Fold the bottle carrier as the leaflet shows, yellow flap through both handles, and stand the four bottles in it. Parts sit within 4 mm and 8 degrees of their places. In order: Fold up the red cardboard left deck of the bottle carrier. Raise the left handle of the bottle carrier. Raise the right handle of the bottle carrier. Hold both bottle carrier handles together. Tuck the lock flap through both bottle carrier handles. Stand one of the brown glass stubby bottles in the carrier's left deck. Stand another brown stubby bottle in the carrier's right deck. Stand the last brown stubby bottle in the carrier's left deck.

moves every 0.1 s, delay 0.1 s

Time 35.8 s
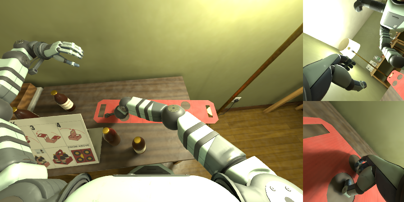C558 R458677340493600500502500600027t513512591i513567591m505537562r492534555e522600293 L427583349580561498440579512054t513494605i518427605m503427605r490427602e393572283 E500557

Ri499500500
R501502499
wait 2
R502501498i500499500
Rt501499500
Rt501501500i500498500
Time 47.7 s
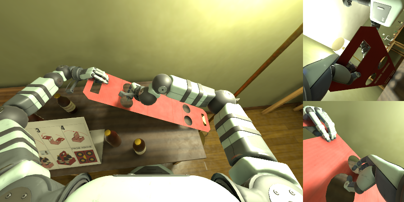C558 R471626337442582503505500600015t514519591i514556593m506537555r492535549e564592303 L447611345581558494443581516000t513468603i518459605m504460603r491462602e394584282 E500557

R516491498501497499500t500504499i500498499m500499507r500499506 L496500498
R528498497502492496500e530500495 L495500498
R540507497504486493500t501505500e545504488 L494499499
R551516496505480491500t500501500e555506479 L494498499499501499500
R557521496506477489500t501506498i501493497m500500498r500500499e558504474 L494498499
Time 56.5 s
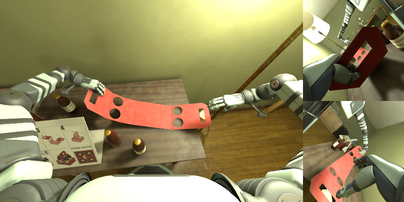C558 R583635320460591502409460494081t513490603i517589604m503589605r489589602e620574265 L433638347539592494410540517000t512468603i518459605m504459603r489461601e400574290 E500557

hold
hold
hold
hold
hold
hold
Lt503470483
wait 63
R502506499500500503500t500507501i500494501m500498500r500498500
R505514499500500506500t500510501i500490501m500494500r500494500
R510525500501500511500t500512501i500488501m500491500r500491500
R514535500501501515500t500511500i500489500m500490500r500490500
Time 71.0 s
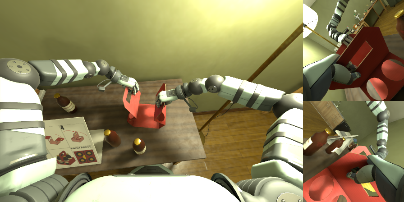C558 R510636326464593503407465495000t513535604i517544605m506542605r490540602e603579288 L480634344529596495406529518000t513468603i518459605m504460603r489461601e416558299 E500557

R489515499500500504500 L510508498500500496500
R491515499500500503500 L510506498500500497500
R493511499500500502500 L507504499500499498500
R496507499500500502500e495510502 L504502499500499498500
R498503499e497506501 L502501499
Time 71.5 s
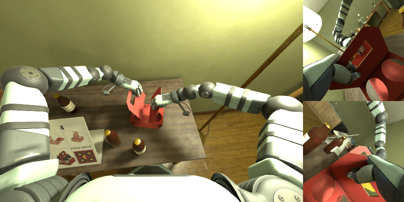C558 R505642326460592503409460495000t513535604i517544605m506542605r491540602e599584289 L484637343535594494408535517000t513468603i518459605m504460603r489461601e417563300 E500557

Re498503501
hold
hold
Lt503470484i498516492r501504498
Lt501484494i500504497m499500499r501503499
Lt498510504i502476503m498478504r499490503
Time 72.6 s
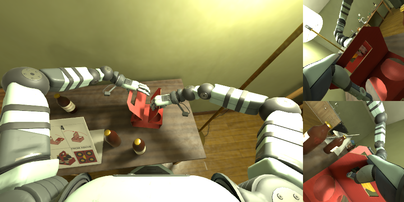C558 R504643326459591503409459495000t513535604i517544605m506542605r491540602e599585289 L485638343536593495408536517081t512525594i518394593m503393594r487396593e417563300 E500557

Lm500496497r502493495
L501499499t501500500i499500500m500500501r501498498
R499500499500501499500 L503498498500500497500
R498501499500501498500 L506497498500501493500i500501502m500502501
R497501499499501497500 L510497497500501488500
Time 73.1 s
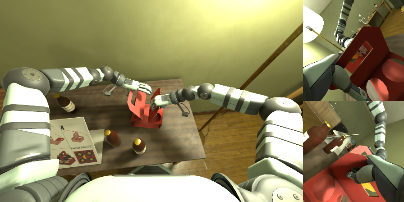C558 R504643326460592503408461495000t513535604i517544605m506542605r491540602e599584289 L486637343540592494410540517081t513529591i517392591m503391593r489392589e416565300 E500557

R496502499499502495500t504533480i498481490m499491495r501493495 L514496497500501484500
R495502499499502494500 L516495496500501483500
R495502499499502494500m498490494 L516495496501501483500
R493500499499501492500i497483491m497489494r500494496 L513496496501501486500
R491499500499501489500m498491495 L510497497500500491500
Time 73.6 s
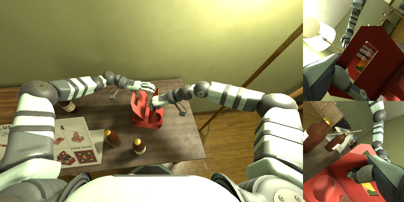C558 R502644326471596502404471498000t514535604i519544605m503542604r491541601e595582293 L494634342563577493425563519081t512529591i518392592m503392593r489392589e415579299 E500557

R489498501499501486500i497483491m500495498r500494496 L506498498500500495500
R489497501499500485500 L504499498
R490497500499500487500m502497499e475488514 L503500498500500502500
R492498500499501489500i497482491m501495498 L503500499501500505500
R495498500499501493500 L502502499501500509500
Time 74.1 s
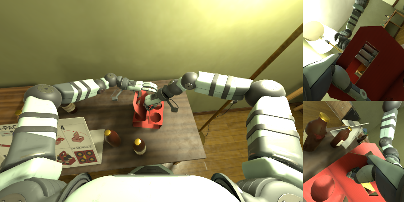C558 R498644326494600500400494499000t514535604i519544605m503543605r490541601e584575300 L497634342564577493425564519081t512529591i518392592m503392593r489392589e416579300 E500557

R498499499500500497500t503532481m501493497 L502504498501500513500
L502504498502500515500
R501500499501500501500 L502505499502500516500
R502500499501500503500 L501505499502500516500e512479504
R504500499500500504500 L499505499502500516500
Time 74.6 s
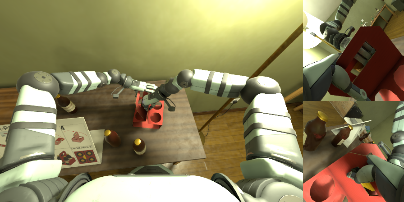C558 R497644326495600501400495499000t514535604i518544605m503543605r490541601e583574300 L496637342542591496411542521081t512529591i518392592m503392593r489392589e421566302 E500557

R504500499500500505500 L499505499502500515500
R504500499501500505500 L500504500501500514500
R503500499501501504500 L500503500501499511500
L499502499501500507500i500501500
R500499499500500501500t502532481i497481490m501492496r501494497
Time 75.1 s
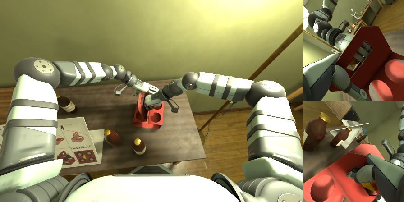C558 R499644326489599501401489499000t514535604i518544605m503543605r490541601e586576298 L495639342521598498405521521081t513529591i518391591m503392593r489392589e427557303 E500557

hold
hold
hold
R501498499t501522489i498487494m500495497r501496498
Rt500505498i499497499m500499499r500499500 Lt500499501i499500500m500501501r500500501
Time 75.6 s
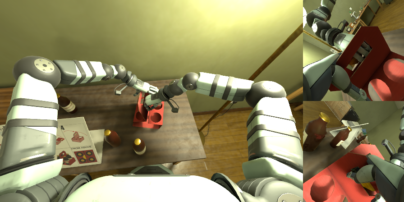C558 R499644326489599501401489499000t514535604i519544605m504543605r489541601e587576298 L495639342521598498405520522081t513529591i518392591m503392593r489392589e428557303 E500557

R502498499t500499500i499500500m500501500r500501500 Lt500498502i500501501r500504504
R502497499500501501500i499501500 Lt500495503i500503502r500505504
R503497499i500501500m500501500r500501500 Lm500501500r500504503
R503497499t500500499i500501500m500501500r500502500 Lt500497502m500501500r500502502
R503498499501501500500t500498499i500504500m500504500r500504500
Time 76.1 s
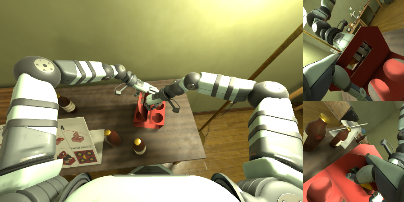C558 R500643326488599501401488500000t514532604i519546606m504544605r489543601e588576298 L495639342520598498405520522081t513524594i517393592m503393594r489396593e428557303 E500557

R503498498t499493500i500507500m500508500r500508500 Lt500499501i500501501r500501501
R503497498500501500500t499490500i500509500m500511500r500508500 Lt500498501i500502501m500501501
R504494499t499488501i500512500m500512500r500512501 Lt500499501i500502501r500501501
R505484499500501501500t500489500i500514499m500511500r500513501 L501500499500500501500t500499501i500502501m500501501r500501501
R506473498t500489500i499516498m500511500r500513501 Lm500501501
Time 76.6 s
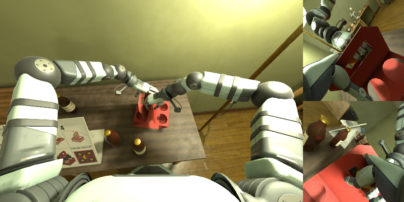C558 R502640326488599502401488501028t513519604i519561606m504559605r489558602e591574296 L495640342520598498404520522081t513522596i517396593m503395594r489398595e428557303 E500557

R507463498t500491500i498513499m500509500r501511500 L502501499500501502500t500499501i500501502m500501501r500502501
R508458498i499504500e509482495 L502501499500501502500t500498501i500501502m500502501
R509458498i500498501 L502501499500501502500i500502502m500502501r500502501
R510462497500500502500t500499500 L501502499501501503500t500498501i500503502m500502502r500502501
R513472495500501505500t500497500i500501501m499503500r500503500 L501502499501501503500t500497501i500503501r500502501
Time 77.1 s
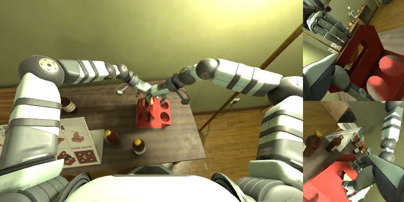C558 R506620326486599502401486502046t513510604i518569605m504568605r490568602e596565293 L496641342516599498404516523081t513520598i517398596m503397596r489400596e431557304 E500557

R516484492500502509500t500493500i500506500m500507500r500507500 L501501499501500504500t500496502i500503502m500502502r500502501
R519494491500503512500t500493500i500506500m500507500r500507500 L500501499500500504500t500495502i500503501m500503501r500502501
R521499490501504513500 L500501498500500505500t500495502i500504502m500503501r500502501
R521501490501504513500 L500501499501500505500t500494502i500504502m500503501r500502501
R520501491500504514500 L500501499501500505500t500495502i500503502m500503501
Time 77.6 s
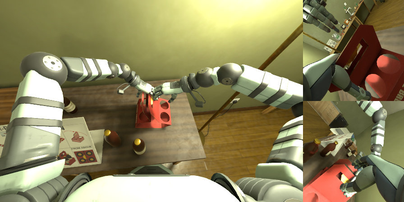C558 R515616322467594504406467507060t512503605i518575605m504576605r490576602e610570279 L496642342508600499403508524081t513513600i517403598m503401598r490403598e434554304 E500557

R519501491500503513500 L499501499500500504500t500494503i500503502m500503502r500501501
R517501492501503512500 L499501499500500504500t500494502i500504502m500503502r500502501
R512501494500502509500 L499501499501500503500t500493502i500505502m500503502r500502502
R506500495500501505500 L499501499501500502500t500492502i500506502m500504502r500503502
R502500498 Lt500492501i500505502m500504502r500503502
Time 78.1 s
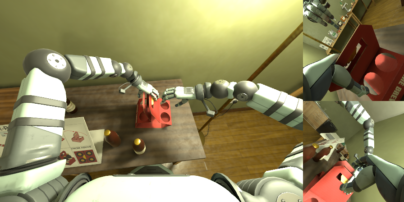C558 R522616319450587507414450511060t512503605i518575605m504576605r490576602e618575268 L495642342502600500403502524081t512503604i517410602m503406601r490406600e436553304 E500557

L498501499500500501500t500492501i500505502m500504502r500503501
Lt501492501i500505502m500504502r500503501
Lt501488502i500510504m500509503r500504501
L499500499t501481500i500517504m500516502r500507501
L499501499500500501500t501485499i500515502m500514501r500509501
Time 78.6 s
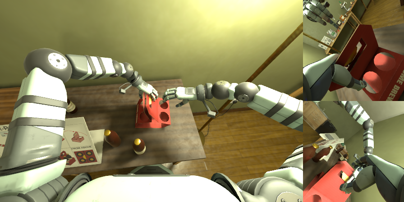C558 R523616319450586507414450511060t512503605i518575605m504576605r490576602e618575267 L495643342501600500403501524054t513487606i517422606m503417605r490412602e437553304 E500557

Lt501486497i500512500m500510500r500511500
Lt501487496i500513498m500512499r500510500
Lt501483493i500518496m500515498r500509500
L499501499501500501500t500486494i500518495m500516498r500509500
Lt499499500i500508498m500510500r500510500
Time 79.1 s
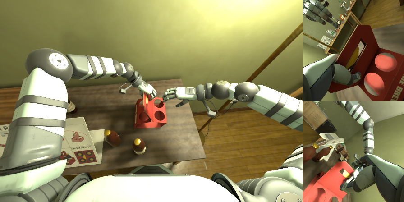C558 R523616319450586507414450511060t512503605i518575605m504576605r490576602e618575267 L495643342499600500403499524009t514463599i517445604m503439603r490428602e438552304 E500557

Lt499506503i500500501m500502501r500507500
L498500499500500501500t500503501i500498501m500496500r500498500
Lt501497499i500500501r500495500
L498501499i500500499r500495500
Lt499511504i501497501m500500502r500503500
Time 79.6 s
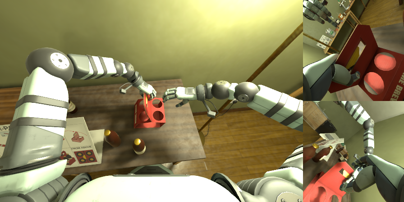C558 R523616319450586507414450511060t512503605i518575605m504576605r490576602e618575267 L495644342498600500403498524011t514465600i517444605m503439604r490430602e438552304 E500557

L499501499500500501500m500502502r500507500
Lm500503501r500510500
L498501499500500502500m500505500r500511500
L498501499500500502500t501488497i499507499m500503499r500510500
L498501499501500503500t503474490i499515496m500505498
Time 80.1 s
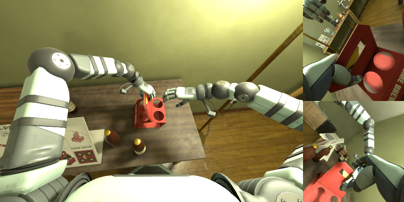C558 R523616319450586507414450511060t512503605i518575605m504576605r490576602e618575267 L495644343495600500403495524019t513474604i518441606m503444605r490443602e440552304 E500557

L497501499501500503500t504466482i499521492m500508496
L497501499500500503500t503478487i500518492
L497501499500500503500t501482490i500520492m500506498r500503500
Lt501483491
Lt501483491r500503500
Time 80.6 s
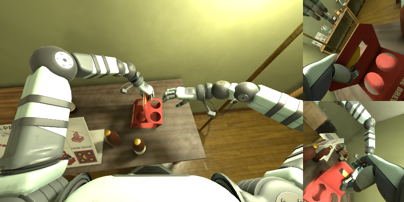C558 R523616319450586507414450511060t512503605i518575605m504576605r490576602e618575267 L494645343490600501403491523000t515461601i521448604m503450602r490448602e442551304 E500557

L499500499500500501500t499486493i496513495m500502500r500502500
Lt499485492i496515494
Lt500480489i497518492m501504499
Li498519492m501505498
Lt501478488i497520491m500507498r500502500
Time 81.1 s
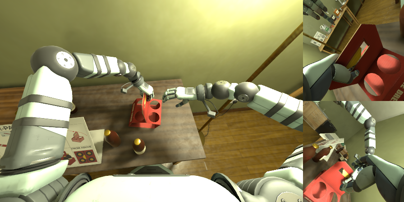C558 R523616319450586507414450511060t512503605i518575605m504576605r490576602e618575267 L494645343489599501403490523000t515461601i518449604m504450603r490449602e442551304 E500557

Li499520491m500507497
Lt502477487m500507497r500502500
Lt501476486
hold
hold
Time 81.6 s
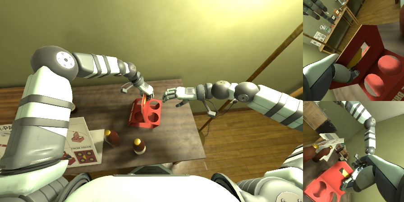C558 R523616319450586507414450511060t512503605i518575605m504576605r490576602e618575267 L494645343489599500403490524000t514462602i516450604m503451603r490451602e442551304 E500557

L498500499
R498499499
L498500500
hold
hold
Lt501477487m501507497
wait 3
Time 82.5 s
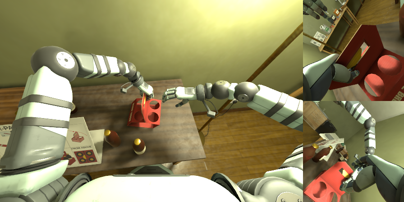C558 R522616319450586507414450511060t512503605i518575605m504576605r490576602e618575268 L493645343489599500403490524000t514462602i516450604m504451603r490452602e442551304 E500557

hold
Lt501478487m500508496r500501499
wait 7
Lt500478487i501519492m500509495
hold
hold
hold
hold
hold
Lt500479488i503519491
hold
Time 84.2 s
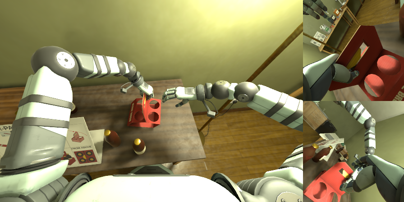C558 R522616319450586507414450511060t512503605i518575605m504576605r490576602e618575268 L493645343489599500403490524000t513462602i515450604m503451603r490452602e442551304 E500557

hold
Li498516493r500504499
hold
hold
Li500517492r501504499
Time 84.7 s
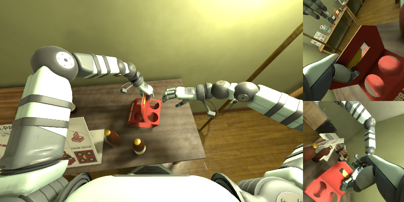C558 R522616319450586507414450511060t512503605i518575605m504576605r490576602e618575268 L493645343489599501403490524000t513462602i516451604m503452602r489453602e442551304 E500557

L499500499
Li502519492r500502499
hold
hold
Lt499477487i498514493
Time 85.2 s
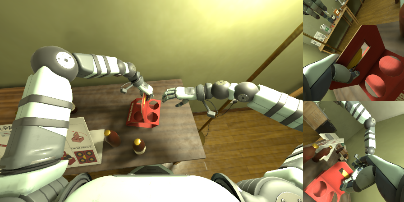C558 R522616319450586507414450511060t512503605i518575605m504576605r490576602e618575268 L493645343490599501403490523000t514464603i521452604m503453602r489454601e442551304 E500557

Lt499476486i496512494m501506496
Rt504502501i500503499
Rt525515500i501515496m500508500r499503500
Rt544537490i503528490m500527498r499514498 Lt500477487i500515493r501504498
Rt542556474i504536482m500538491r498527494
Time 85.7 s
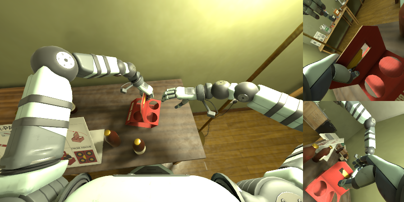C558 R522616319450586507414450511059t539517605i519591602m504587606r489581602e618575268 L493645343489599501403490524000t513463602i518451604m504452602r489453601e442551304 E500557

Rt516564462m500537484r496539482
Rt492551467i502513490m500526483r497529483 Li496513494r500503499
Rt483529481i501505495m500513490
Rt488511494i501504495m500506494r499506494
Rt493504499i500504495 Li499515493m500507497r501504498
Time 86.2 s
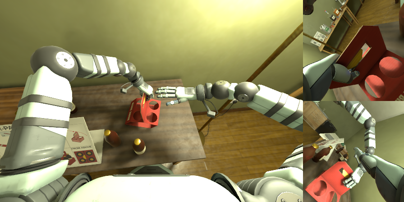C558 R522616319450586507414450511025t550585563i522618585m503627587r486620583e618575268 L493645343489599501403490524000t513463602i517451604m504452601r489454601e442551304 E500557

Ri500503497
R497501497499502499500t498501499 L500499500501498500500
R493503494498504495500 L502498503501495500500
R487506490496508490500 L505496508501489499500
R480509485494512484500e490496519 L509495513500482499500
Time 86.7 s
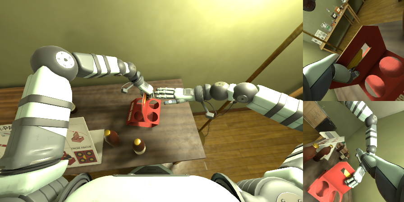C558 R521617317455589507413454515025t546587562i522621581m503628586r485622582e618575268 L494645344489599500402489519000t513463602i519452604m504452602r490454601e442551304 E500557

R475513481493515480500e482493529 L510494516500477499500
R473514480493517478500e470487540 L512493518501475500500e501504501
R474516483493518478500 L512493518501475500500e505502501
R474518486492519480500 L512494517500476500500e508503501
R473523492493521484500 L511495515500478499500
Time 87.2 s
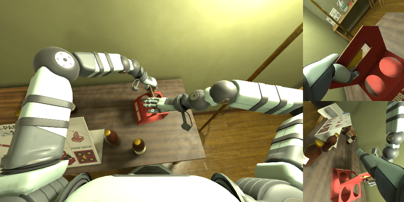C558 R509626308494600501413494548025t547587562i522621581m503628586r485622582e600567290 L501641354491599495404490473000t513463602i519452604m504452602r490454601e444552304 E500557

R472529499493524489500 L510497512501480499500
R471535504494527493500 L510498510501482500500
R471538507494528495500 L510498509501483500500
R471539508494528495500e434518518 L510499509501484500500
R472539509494529495500 L510499509500484500500
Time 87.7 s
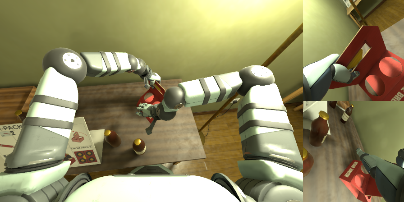C558 R496642310505599490440511579025t547587562i522621581m503628586r485622582e573566304 L506640359493600493417490446000t513463602i519452604m504452602r490454601e447553304 E500557

R474538509494527496500e442515505 L508501508500486500500
R477536509494525497500e451514500 L506503506501489500500
R481533508492521497500 L504506503501493500500
R486530508491518498500 L503508500
R491525507492514498500 L501509499500499501500t501477488i498514494
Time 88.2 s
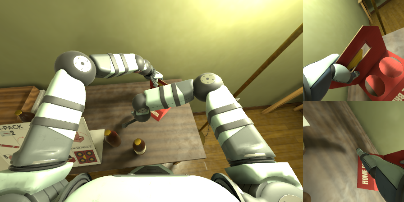C558 R484663315504596472484528595025t547587562i522621581m503628586r485622582e542577305 L510642363495600492429491430000t513463602i519452604m504452602r490454601e453556305 E500557

R495518504494510499500 L500507499
R497510502496505500500 L500504499
R499503500499502500500 Lt501476487i499517493m500508496
R500500499
hold
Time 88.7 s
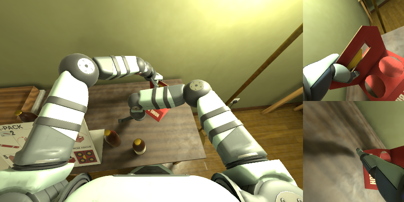C558 R482668316502594466494534594025t547587562i522621581m503628586r485622582e538581304 L510644363494599492429490430000t513463603i518452605m503453602r490454601e454557305 E500557

hold
hold
hold
R501499499 Lt502475486
R502499500
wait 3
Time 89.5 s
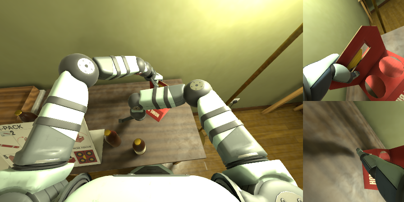C558 R482668316502594466494534594025t547587562i522621581m503628586r485622582e539581304 L510644363494599492429490430000t513463603i518452605m503453602r490454601e453557305 E500557

R500503500
R501508501
R502514504501500500500
R503517507503500500500
R506516508504500501500
R508512509506500501500
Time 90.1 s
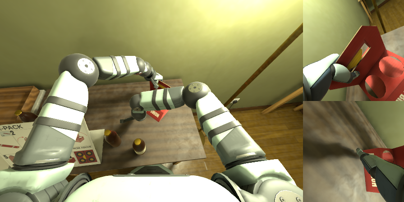C558 R483674319502595468493532595025t547587562i522621581m503628586r485622582e539585304 L510644363494599492429490430000t513463603i518452605m503453602r490454601e454557305 E500557

R511508511508500501500
R512507511508500501500
R513507512508500500500r499501499
R514508514508500500500r497501499
R514509514508501500500r494500499
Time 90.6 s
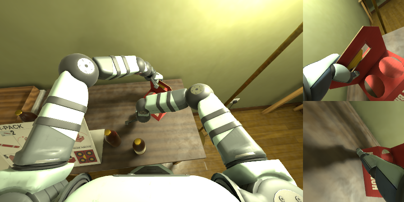C558 R487678325501598482492518598025t547587562i522621581m503628586r491621583e542586305 L511644364495600493429491430000t513463603i518452605m503452602r490453601e453557306 E500557

R513508512507501501500r496499500e510506500
R511506510506501501500r495500499e509508499
R510505508505501501500r494502498
R507503506504501500500r494501499
R505502504503501500500r493501498
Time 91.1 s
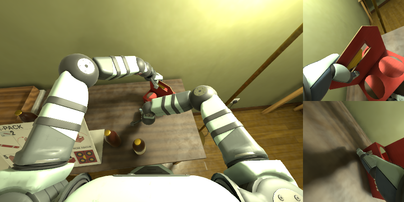C558 R493682331500600494492506600025t547587562i522621581m503628586r487620583e546588304 L510645363494600492429490430000t513463603i518451605m503453602r490454601e453557305 E500557

Rr494502497
Rr495503496 L499500498500500500500
R501499500 L500500498t502476487i499518491
Rr497503497
Rr498503497
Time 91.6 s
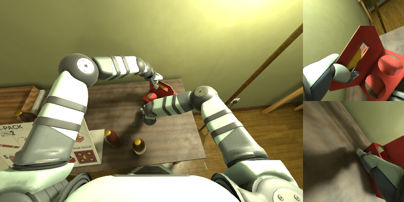C558 R493683332500600496493504600025t547587562i522621581m503628586r483620583e547589304 L510645363495600492429491430000t513463603i517451605m503453602r490455601e453557305 E500557

Rr499503497
hold
Rr500503497
Rr500501498
Rr501502497
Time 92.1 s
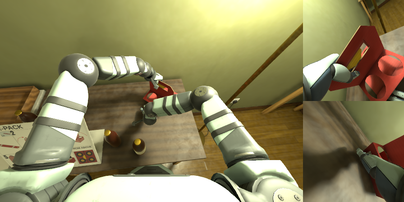C558 R493683332500600496493504600025t547587562i522621581m503628586r483622582e547588304 L510645363495600492429491430000t513463603i517452605m503453602r490455601e453557305 E500557

R500499500501500500500r501499501
R500499500r500503495
R501499501502500500500r500504495
R502499501r500503496
R502499501r500503495
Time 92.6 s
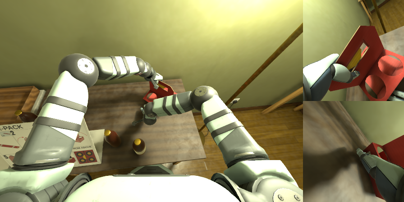C558 R494683332500600498493502600025t547587562i522621581m503628586r485620584e547588304 L510645363495600492429491430000t513463603i517452605m503453602r490455600e453557305 E500557

R501499501501500500500
R499499498r499504494
R496497495499501500500
R493495491496501500500r499504493
R491494488494500499500r499504493
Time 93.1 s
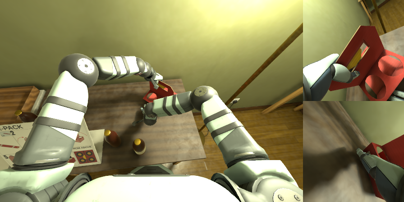C558 R493682332500600497494503600025t547587562i522621581m503628586r486621584e546588304 L510645363495600492429490430000t513463603i517452605m503453602r490455600e453557305 E500557

R489494486493499499500r500501498
R489494486493500500500
R490494487494500500500r500499500
R492495489495500499500r499500500
R494496493r500500499
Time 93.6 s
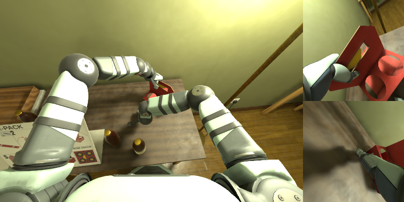C558 R488679325501599485493515599025t547587562i522621581m503628586r486619585e542587304 L510645363494600492429490430000t513463603i517452605m503453602r490455600e453557305 E500557

R497498496499500500500r500500499
hold
R501500499r500504495
hold
R502495498499499500500
